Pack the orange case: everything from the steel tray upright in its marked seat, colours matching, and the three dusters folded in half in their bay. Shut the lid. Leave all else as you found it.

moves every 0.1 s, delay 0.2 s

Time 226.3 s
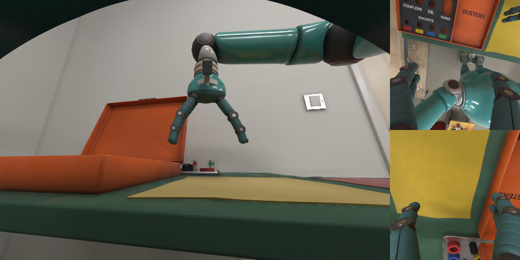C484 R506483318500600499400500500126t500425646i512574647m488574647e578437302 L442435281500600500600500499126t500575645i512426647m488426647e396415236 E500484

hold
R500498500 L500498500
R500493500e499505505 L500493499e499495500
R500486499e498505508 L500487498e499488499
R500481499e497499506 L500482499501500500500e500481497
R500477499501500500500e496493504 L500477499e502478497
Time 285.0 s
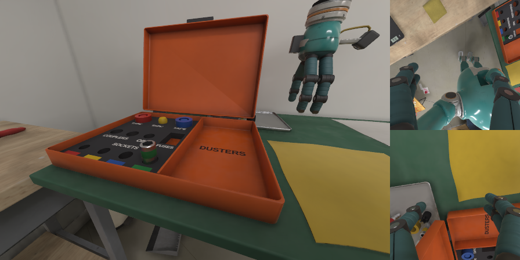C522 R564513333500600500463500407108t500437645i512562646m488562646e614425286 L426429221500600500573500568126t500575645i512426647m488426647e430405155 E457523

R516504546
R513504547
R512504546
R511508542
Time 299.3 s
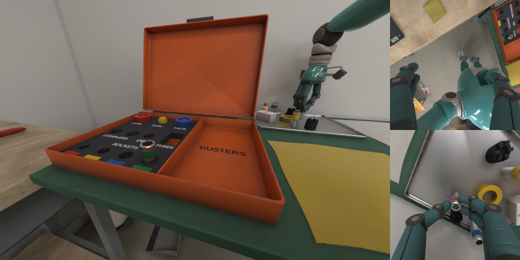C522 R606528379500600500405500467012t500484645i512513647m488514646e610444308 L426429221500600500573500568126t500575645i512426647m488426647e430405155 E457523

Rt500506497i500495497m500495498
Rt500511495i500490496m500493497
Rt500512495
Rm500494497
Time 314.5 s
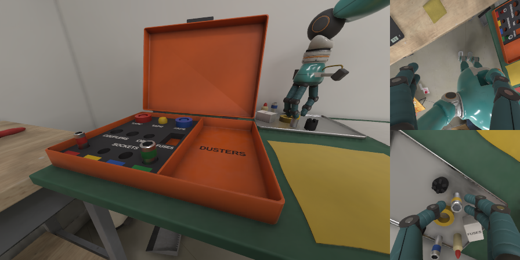C522 R585528358500600500406500467033t500475646i512525647m488525647e615436298 L426429221500600500573500568126t500575645i512426647m488426647e431405155 E457523

hold
Rt500506500i500495500m500495500
Rt500506500i500494500m500495500
Rt500505500i500494500m500495500
Rt500505500i500494500m500495500
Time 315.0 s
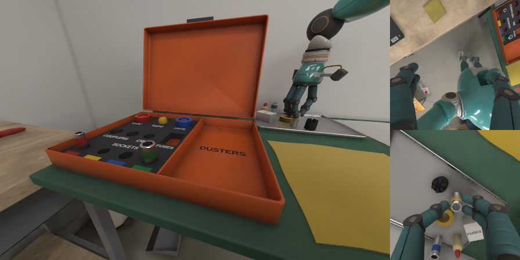C522 R585528358500600500406500467022t500481646i512520647m488520647e615436298 L426429221500600500573500568126t500575645i512426647m488426647e431405155 E457523

Rt500506500i500494500m500495500
Rt500501500i500499500m500499500
Rt500506497i500495498m500496498
Rt500512494i500491496m500491496
Rt500516492i500488495m500488495
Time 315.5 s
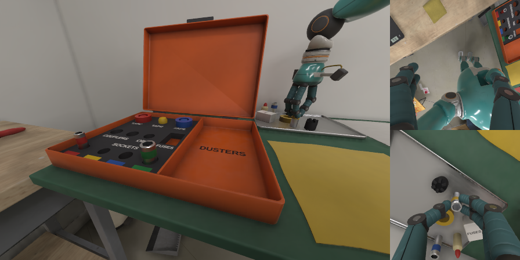C522 R585528358500600500406500467013t500485647i512515648m488516647e615436298 L426429221500600500573500568126t500575645i512426647m488426647e431405155 E457523

Rt500515493
Ri500488495
Rm500488496
R500499500
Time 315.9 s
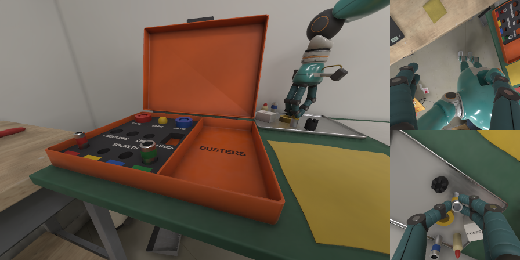C522 R585528358500600500406500467011t500487645i512514647m488515646e615436298 L426429221500600500573500568126t500575645i512426647m488426647e431405155 E457523

R500496500
R500491500
R500483500
R499476499
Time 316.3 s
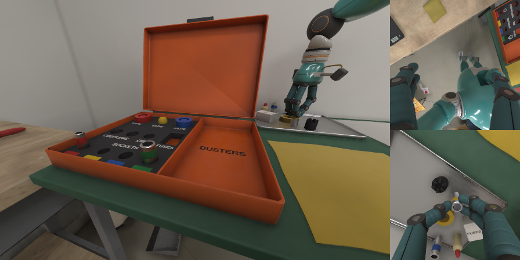C522 R585528358500600500406500467010t500487645i512514647m488515646e615436298 L426429221500600500573500568126t500575645i512426647m488426647e431405155 E457523

R497470495
R493468488500497500500
R487475477500491500500
R481485466500486500500e507492479
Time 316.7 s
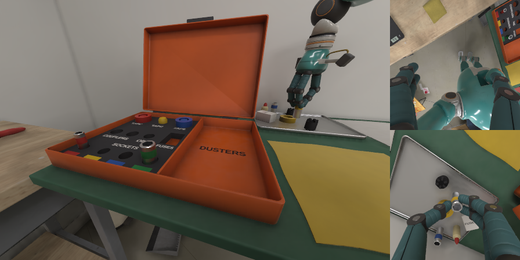C522 R584518357500600500406500467010t500487645i512514647m488515646e616433294 L426429221500600500573500568126t500575645i512426647m488426647e431405155 E457523

R477492460499484500500
R475496458499483500500
R470497461499482500500
R465498465500483501500
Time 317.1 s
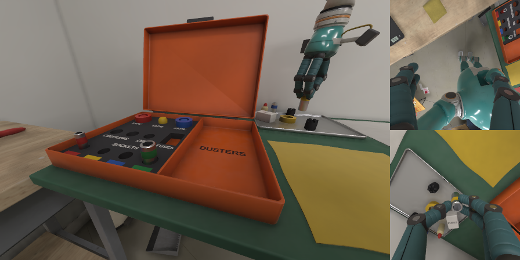C522 R577510344500600501413501451010t500487645i512514646m488515646e618429286 L426429221500600500573500568126t500575645i512426647m488426647e431405155 E457523

R459498471500486501500
R455499477499489500500
R452500483499491500500
R451501488499492501500
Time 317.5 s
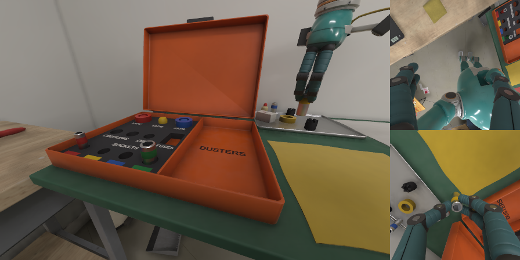C522 R562509328500600501428501431010t500487645i512514646m488515646e619428284 L426429221500600500573500568126t500575645i512426647m488426647e431405155 E457523

R450500491500493501500
R449500493500493500500
R448501494500493500500
R448501494499493501500
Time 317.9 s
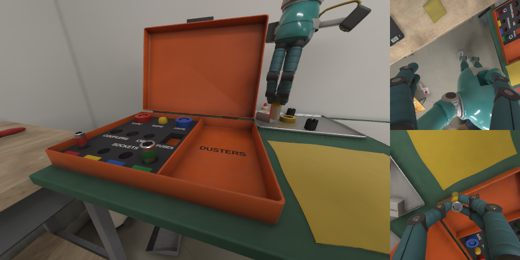C522 R541509322500600501437501422010t500487645i512514646m488515646e612438303 L426429221500600500573500568126t500575645i512426647m488426647e431405155 E457523

R448501493500493501500e451535542
R449501493500493500500e445530535
R449500493500493500500e442526528
R449501493500493500500e442521521
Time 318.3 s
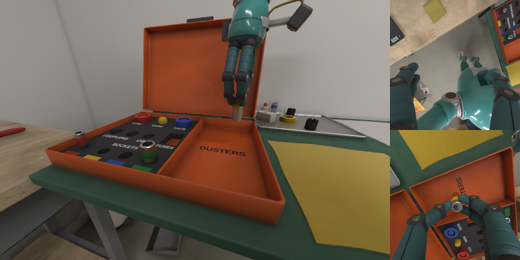C522 R519510319500600500445500416010t500487645i512514646m488515646e594456324 L426429221500600500573500568126t500575645i512426647m488426647e431405155 E457523

R449501493500493501500 L500500500
R449501493500493501500
R449501494500493500500
R449501494500493500500e448500500
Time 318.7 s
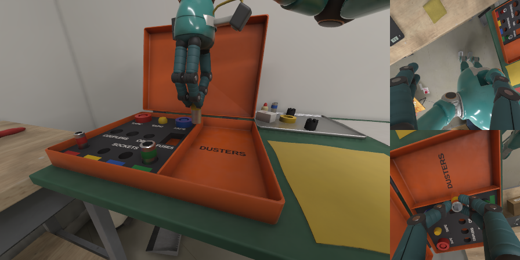C522 R497510316500600500455500411010t500487645i512514646m488515646e568465334 L426429221500600500573500568126t500575645i512426647m488426647e431405155 E457523

R450501493500493500500e451492497
R451500493501493501500e454494494
R454503494500493501500
R459505495500494501500
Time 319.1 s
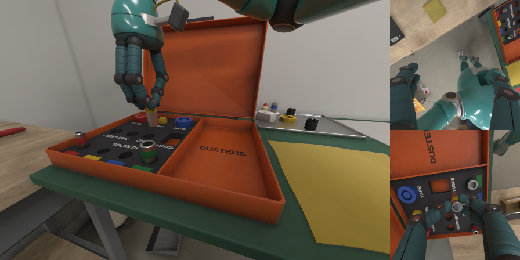C522 R475510313501600500464500407010t500487645i512514646m488515646e545466334 L426429221500600500573500568126t500575645i512426647m488426647e431405155 E457523

R468512495
R476516496t500513495m500488495
R484518497
R490516497
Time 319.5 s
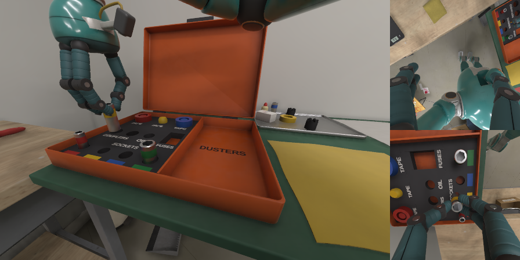C522 R457513311501600500472500404010t500487645i512514646m488515646e528467330 L426429221500600500573500568126t500575645i512426647m488426647e431405155 E457523

R494512498500499500500
R496507499
R498503499
R500501500501500501500
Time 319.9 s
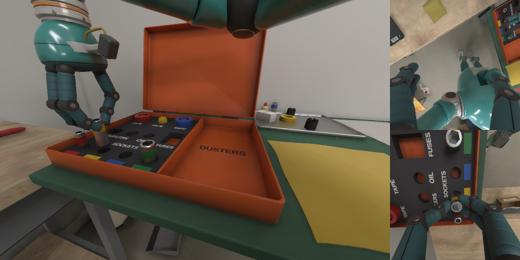C522 R452520310501600500472500404011t500486645i512513646m488514646e524471329 L426429221500600500573500568126t500575645i512426647m488426647e430405155 E457523

hold
R500500500500500500500
hold
hold
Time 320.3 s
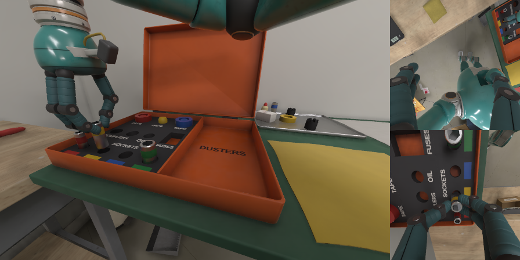C522 R452521310500600501473501404011t500486645i512513646m488514646e523471329 L426429221500600500573500568126t500575645i512426647m488426647e430405155 E457523

hold
R500501500
R500502499
R500504499
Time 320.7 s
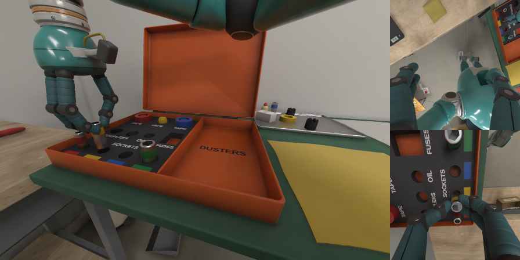C522 R452521309500600500472500404011t500486645i512513646m488514646e523471328 L426429221500600500573500568126t500575645i512426647m488426647e430405155 E457523

R500505500
R501505500
R501505500
R500505500
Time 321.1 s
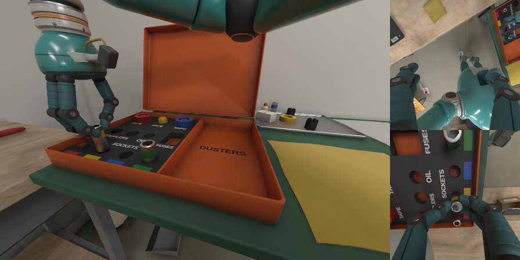C522 R452523309500600500472500404011t500486645i512513646m488514646e523472328 L426429221500600500573500568126t500575645i512426647m488426647e430405155 E457523

R500505500
R500505500
R500505500
R500505500
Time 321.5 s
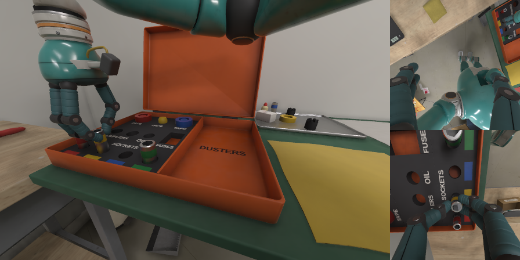C522 R452525309500600500472500404011t500486645i512513646m488514646e523473328 L426429221500600500573500568126t500575645i512426647m488426647e430405155 E457523

R500505500
R500505500
R500504500
hold
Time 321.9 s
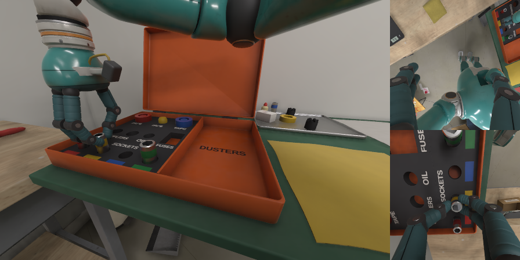C522 R452527309500600500472500404011t500486645i512513646m488514646e524475328 L426429221500600500573500568126t500575645i512426647m488426647e430405155 E457523

hold
Rt500507497i500494498m500494498
Rt500501500i500500501m500500501
Rt500499500i500502500m500502500
Rt500498500i500503500m500503500
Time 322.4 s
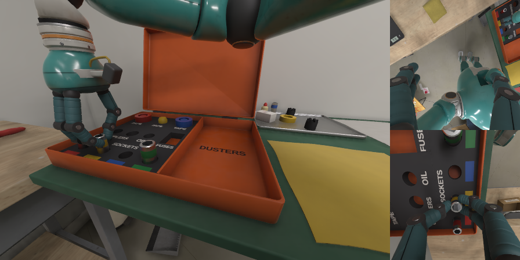C522 R452528309500600500472500404012t500485646i512514647m488515646e524475328 L426429221500600500573500568126t500575645i512426647m488426647e430405155 E457523

Rt500497499i500504499m500504499
Rt500491500i500508500m500508500
Rt500491500
Rt500494500m500504500
Rm500501500
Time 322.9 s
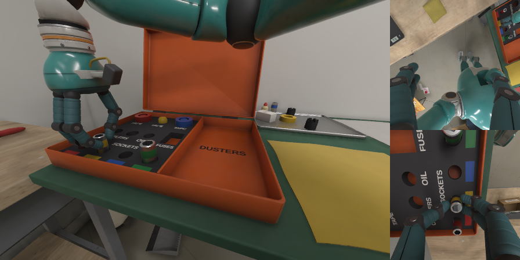C522 R452528309500600500472500404021t500481645i512518646m488520646e524475328 L426429221500600500573500568126t500575645i512426647m488426647e430405155 E457523

Ri500501500
Ri500501500
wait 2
R500497500t500496500i500504500m500505500
R500492500
R500485500
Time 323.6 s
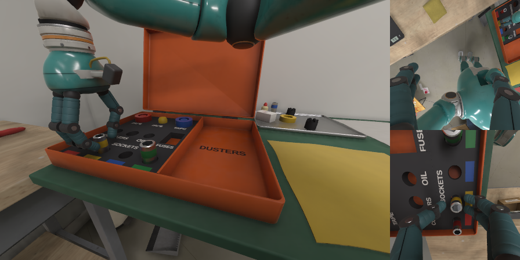C522 R452528309500600500472500404032t500475645i512524647m488523646e524475328 L426429221500600500573500568126t500575645i512426647m488426647e430405155 E457523

R501479500
R505472501500501500500
R513470502500502500500
R528478504500506500500e525486509
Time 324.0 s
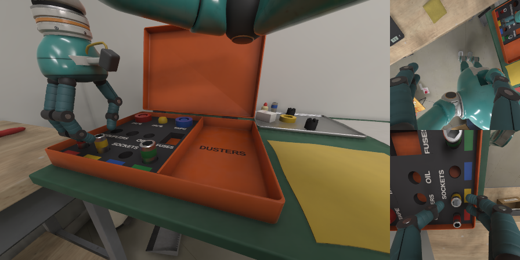C522 R452522309500600500472500404040t500471645i512527647m488528646e524472329 L426429221500600500573500568126t500575645i512426647m488426647e430405155 E457523

R541489506500509500500
R548496506499510500500
R549499506499510500500
R548499507500510499500
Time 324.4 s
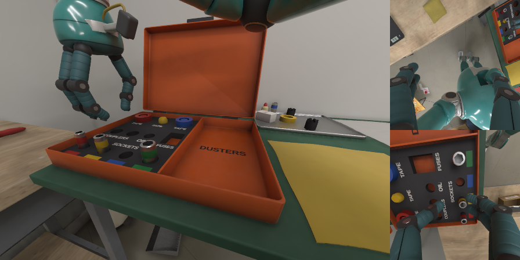C522 R463513311500600501465501406040t500471645i512528647m488528646e534467332 L426429221500600500573500568126t500575645i512426647m488426647e431405155 E457523

R548499506500510499500
R548499506499510499500
R548499507499509500500
R549499507500510500500
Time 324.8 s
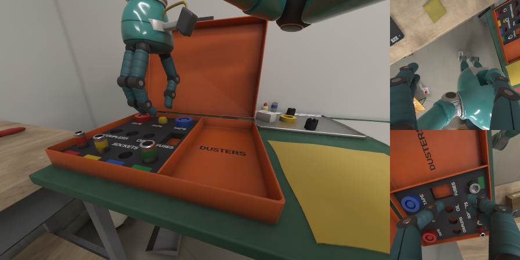C522 R484512314500600501451501413040t500471645i512528647m488528646e555466335 L426429221500600500573500568126t500575645i512426647m488426647e430405155 E457523

R549499506500510499500
R548499506500510499500
R548499507500510500500
R548499507499509500500
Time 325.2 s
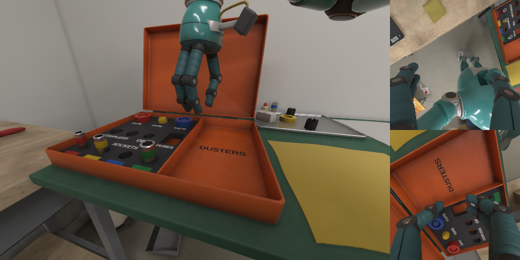C522 R505512317500600500439500421040t500471645i512528647m488528646e578461332 L426429221500600500573500568126t500575645i512426647m488426647e430405155 E457523

R549499507499509499500
R549498507500510499500
R549498506500510500500
R549498507500510500500e532465449
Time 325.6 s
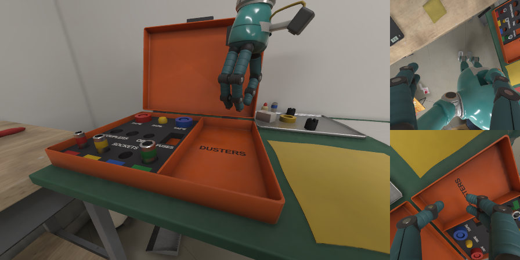C522 R523511319500600500429500429040t500471645i512528647m488528646e601450319 L426429221500600500573500568126t500575645i512426647m488426647e430405155 E457523

R549499508500510499500e525471451
R547499512500510500500e519477455
R545499517500511500500
R540498525500513499500
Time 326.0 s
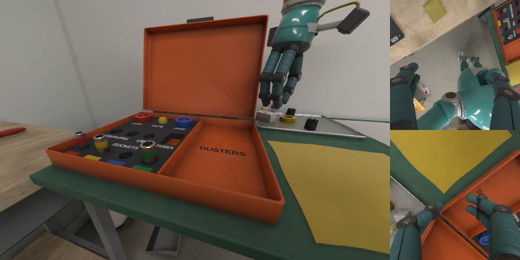C522 R547511323500600500418500442040t500471645i512528647m488528646e615436297 L426429221500600500573500568126t500575645i512426647m488426647e431405155 E457523

R533499531500514499500
R525500537500515499500
R519500541501516500500
R513500545500517500500
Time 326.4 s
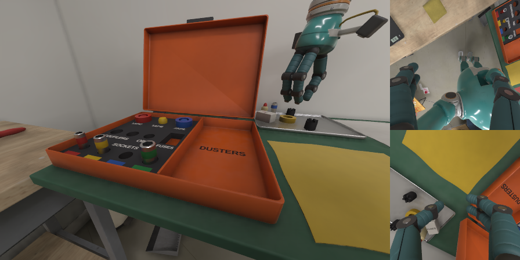C522 R564510333500600500409500458040t500471645i512528647m488528646e619430287 L426429221500600500573500568126t500575645i512426647m488426647e431405155 E457523

R508500547500516499500
R505500548501515499500
R505500548501515500500
R505500548501515500500
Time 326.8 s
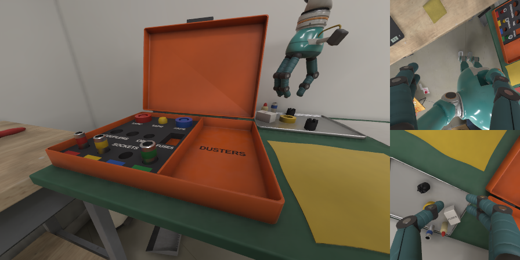C522 R570510350499600499402499479040t500471645i512528647m488528646e616435296 L426429221500600500573500568126t500575645i512426647m488426647e431405155 E457523

R505500547501515499500
R505500542501514499500
R504501538501512500500
R503504530501509500500
